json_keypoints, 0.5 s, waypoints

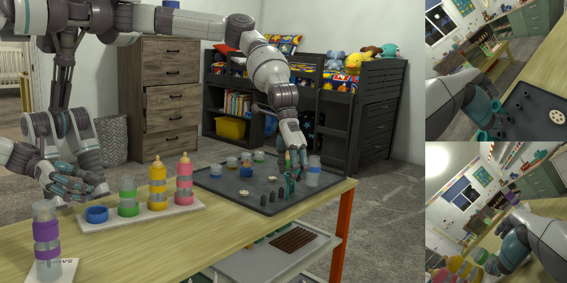R 531 -216 98, 64 73 -25, 75 -66 -1, 73, tips 21 11 153, 30 104 154, 6 104 155. L 841 291 101, 0 0 -100, -89 45 1, 52, tips 21 -22 153, 30 -94 154, 6 -95 155. Base. Camera 1442 -705 509, -66 70 -27, 72 69 4
{"right": {"points": [454.1, -302.9, 127.8, 496.4, -185.0, 98.6, 565.9, -246.6, 98.1], "thumb": [20.9, 11.1, 153.3], "index": [29.6, 104.4, 154.3], "middle": [5.6, 104.2, 154.5]}, "left": {"points": [842.0, 290.7, 221.0, 809.5, 307.3, 101.1, 873.3, 274.7, 100.8], "thumb": [21.3, -22.4, 153.2], "index": [29.7, -94.5, 154.5], "middle": [6.0, -94.5, 154.5]}, "base": [0.0, 0.0, 0.000]}

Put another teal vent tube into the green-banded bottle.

{"right": {"points": [453.9, -303.1, 127.7, 496.2, -185.1, 98.6, 565.8, -246.7, 98.1], "thumb": [21.1, 12.0, 153.0], "index": [29.5, 104.9, 154.3], "middle": [5.6, 103.9, 154.5]}, "left": {"points": [841.6, 290.3, 221.5, 814.5, 304.3, 101.6, 867.9, 277.0, 101.4], "thumb": [21.0, -27.8, 153.7], "index": [29.7, -86.9, 154.6], "middle": [5.9, -87.7, 154.2]}, "base": [0.0, -0.1, 0.000]}
